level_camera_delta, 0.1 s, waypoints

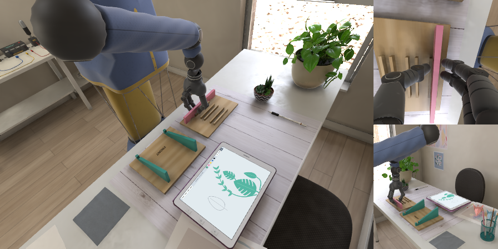R -37 648 720, -7 100 5, -78 -9 62, 22, tips 0 -23 177, 15 21 178, -15 21 178. Base. Camera 698, -9 72 68, 99 12 0

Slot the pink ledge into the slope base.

R500500500500500500495t500504500i500496500m500496500 B500500500
